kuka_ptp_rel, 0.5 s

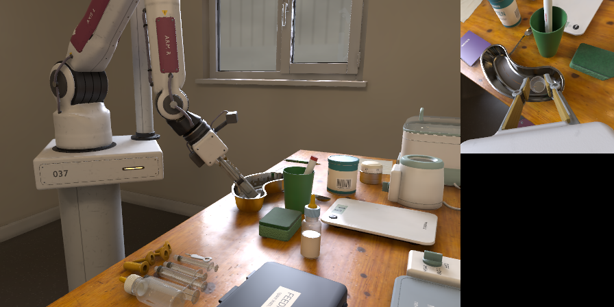R joints -40 36 139 -48 -37 5, 287 389 45, 6 64 -76, 99 -11 -1, 36. Camera 1091 101 333, -93 28 -23, 29 96 0

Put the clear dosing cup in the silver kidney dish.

PTP_REL {A1 -0.03, A2 0.17, A3 -0.02, A4 0.17, A5 -0.10, A6 -0.18}
GRIP(34.3)
